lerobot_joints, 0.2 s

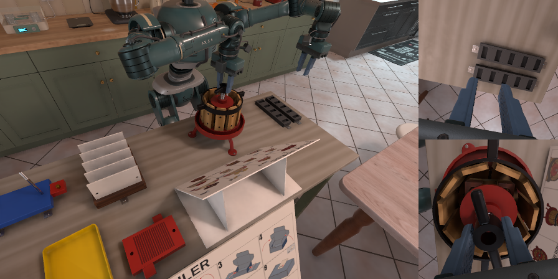R joints 103 29 -83 115 106 -97 -12, 354 -67 256, 0 0 -100, 99 16 0, 33. L joints 117 48 -102 92 109 -97 -53, 476 251 290, -1 -2 -100, -99 13 1, 28. Torso joints 380. Base. Camera 845 -563 677, -52 47 -71, 62 78 6
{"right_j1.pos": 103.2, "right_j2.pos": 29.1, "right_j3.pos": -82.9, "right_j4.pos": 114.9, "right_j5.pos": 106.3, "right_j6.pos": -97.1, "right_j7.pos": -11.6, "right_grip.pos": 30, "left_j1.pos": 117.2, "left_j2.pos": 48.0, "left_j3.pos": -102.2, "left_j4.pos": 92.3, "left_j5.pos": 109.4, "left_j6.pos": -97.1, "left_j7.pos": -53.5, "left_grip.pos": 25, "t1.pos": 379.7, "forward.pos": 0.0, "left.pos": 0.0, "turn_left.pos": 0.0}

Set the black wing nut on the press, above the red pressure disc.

{"right_j1.pos": 102.1, "right_j2.pos": 29.3, "right_j3.pos": -83.8, "right_j4.pos": 115.9, "right_j5.pos": 105.0, "right_j6.pos": -96.4, "right_j7.pos": -10.9, "right_grip.pos": 0, "left_j1.pos": 117.2, "left_j2.pos": 48.0, "left_j3.pos": -102.2, "left_j4.pos": 92.3, "left_j5.pos": 109.4, "left_j6.pos": -97.1, "left_j7.pos": -53.5, "left_grip.pos": 25, "t1.pos": 379.7, "forward.pos": -0.1, "left.pos": -0.2, "turn_left.pos": 0.0}
